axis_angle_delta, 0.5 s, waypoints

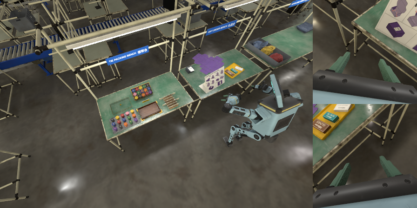R 488 -300 929, 58 -35 -73, -52 -86 0, 80. L 496 294 934, 59 36 -72, 52 -85 1, 80. Base. Camera -146 1558 2548, 49 -16 -85, -37 -93 -4

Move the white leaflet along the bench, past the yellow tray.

right position: 0.0 0.1 0.0; rotation: -0.12 -0.76 0.64 0.1
left position: 0.0 0.1 0.0
base: 1.3 -1.2 3.0
